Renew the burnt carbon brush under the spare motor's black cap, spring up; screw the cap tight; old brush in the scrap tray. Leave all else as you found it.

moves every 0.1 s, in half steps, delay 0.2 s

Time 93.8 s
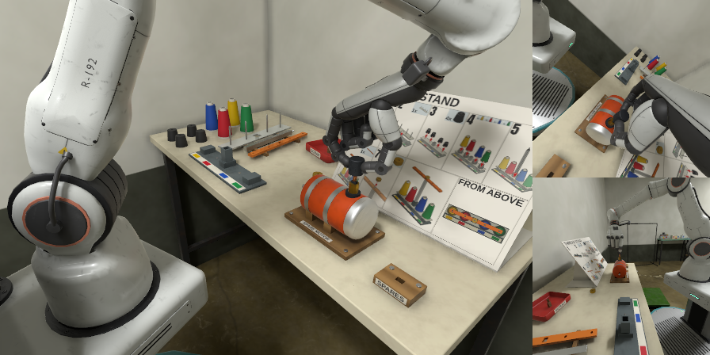C527 R547567388500600499432501573010t525544654i525586656m509564589r485561579l469560572e476472351

hold
hold
hold
R498500499
R498504499
R498508499
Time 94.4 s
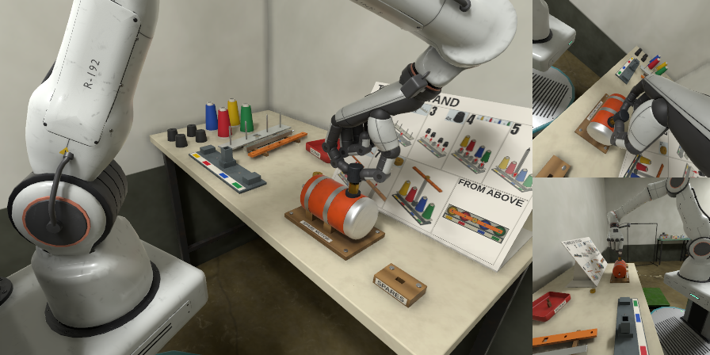C527 R547569388500600500432500573010t525544654i525586656m509564589r485561579l469560572e476473351

R498508499
R498506499
R498508499
R498508499
R498498499
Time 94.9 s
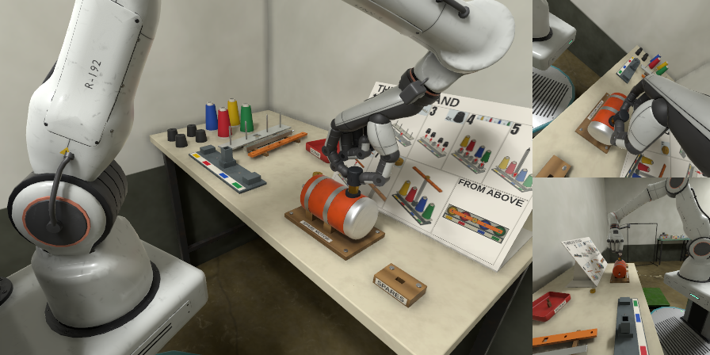C527 R547572388500600500432500573010t524543654i525586656m509564589r485561579l469560572e477473351

hold
hold
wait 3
R498498499500512500500
R498498499500526500500
R499498497501540498500
